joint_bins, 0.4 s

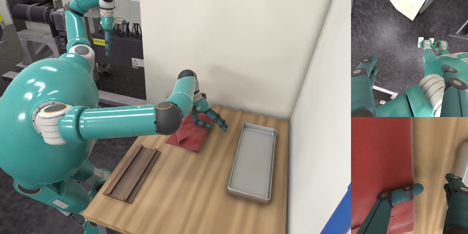R joints 119 43 -83 92 -106 90 -75, 594 -75 887, 35 -21 -91, 79 -45 41, 46, tips 0 16 127, 12 79 144, -12 79 144. L joints 104 128 -29 134 -30 112 -39, 197 328 1099, -11 -1 -99, 0 -100 1, 126, tips 0 75 145, 12 -74 147, -12 -74 147. Torso joints 385. Base. Camera 340 -891 1583, 12 79 -60, 99 -14 1

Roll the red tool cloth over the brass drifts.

126 130 128 108 127 120 107 100 128 126 130 128 128 128 128 128 128 128 128 128 128 128 128 128 255 128 128 128 128 128 128 128 128 128 128 128 128 128
